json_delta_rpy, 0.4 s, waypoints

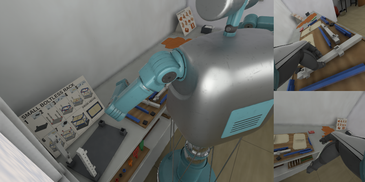R 412 -301 354, 8 39 -92, 99 -15 2, 96, tips 15 -12 123, 21 106 124, 4 106 125. L 415 247 40, -11 -12 -99, -71 71 -1, 15, tips 15 -32 125, 22 -62 126, 5 -61 126. Base. Camera -396 449 835, 74 -17 -65, -28 -96 -6

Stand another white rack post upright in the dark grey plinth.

{"right": {"position": {"x": -0.3, "y": 0.0, "z": 0.2}, "thumb": {"thumb_x": -0.1, "thumb_y": 0.0, "thumb_z": 0.0}}, "left": {"position": {"x": -11.7, "y": -3.2, "z": 54.6}, "rotation": {"roll": 5.0, "pitch": -13.5, "yaw": 3.7}, "grip": 0.00, "thumb": {"thumb_x": 0.9, "thumb_y": -19.5, "thumb_z": -6.5}, "index": {"index_x": -0.7, "index_y": 8.1, "index_z": -2.7}, "middle": {"middle_x": 0.2, "middle_y": 7.9, "middle_z": -3.3}}}
